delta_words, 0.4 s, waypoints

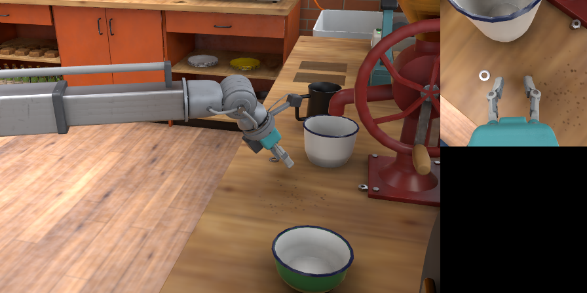R 132 483 927, 52 82 24, 42 0 -91, 34. Camera 520, 0 44 90, 100 1 0

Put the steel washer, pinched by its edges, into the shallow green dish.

R left 10 down 1 away 65 tipaway 0
